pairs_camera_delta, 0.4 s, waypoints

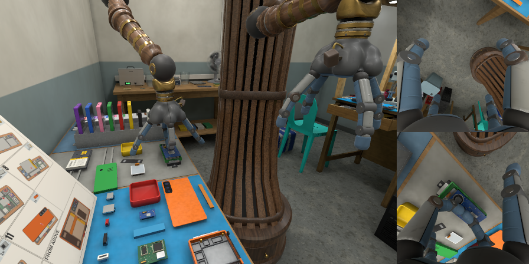R -107 58 729, 2 92 39, 33 36 -87, 0, tips 0 -9 163, 127 0 172, 0 9 163, -129 0 170. L 309 -24 469, -2 93 38, -100 -2 1, 195, tips 0 110 179, 110 0 179, 0 -110 179, -110 0 179. Base. Camera 362, 2 -93 -37

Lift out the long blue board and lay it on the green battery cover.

R: position x=-44 y=+4 z=-36 thumb thumb_x=+0 thumb_y=+2 thumb_z=-2 index index_x=+5 index_y=+0 index_z=-3 middle middle_x=+0 middle_y=-4 middle_z=-3 ring ring_x=+6 ring_y=+0 ring_z=+4 | L: position x=+0 y=+0 z=+0 | base forward=+0 left=+0 turn_left=+0.0
